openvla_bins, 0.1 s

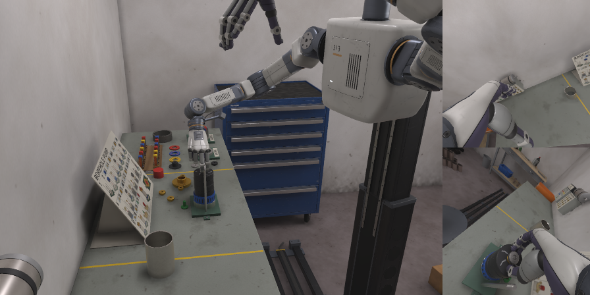R -67 72 1417, 1 92 39, 16 38 -91, 29, tips 15 24 124, 24 69 126, 6 69 125, -10 40 66, -21 39 59. L 61 -210 737, 1 92 39, 93 -15 34, 96, tips 15 12 123, 21 -106 124, 4 -106 125, -13 -107 122, -28 -104 102. Base. Camera 1589, -1 -92 -39

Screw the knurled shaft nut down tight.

128 128 128 128 99 116 57 128 129 128 128 126 128 128 128 128 128 128 128 128 128 128 128 128 128 128 128 128 255 128 128 128 128 128 128 128 128 128 128 128 128 128 128 128 128 128 128
